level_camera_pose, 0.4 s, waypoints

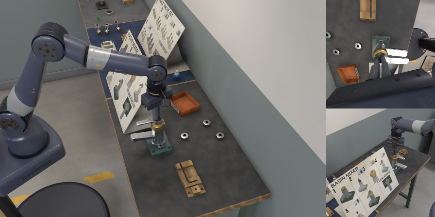R -27 814 813, -1 100 1, -78 0 -62, 9. Base. Camera 1870, 0 69 72, 100 1 0
R493703453499600501422500438009 B500500500

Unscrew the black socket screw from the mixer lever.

R493704453500600500481500402019
